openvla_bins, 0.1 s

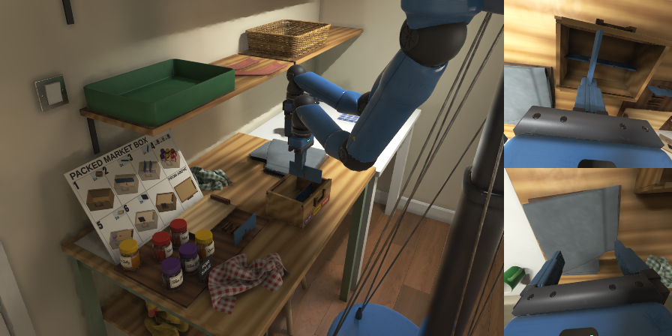R 167 -156 1607, 0 88 48, -45 43 -78, 94. L 168 -5 1397, 0 87 48, -57 40 -72, 3. Base. Camera 815, 0 -88 -48

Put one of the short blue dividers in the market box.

128 128 128 128 128 128 255 128 129 129 128 128 128 0 128 128 128
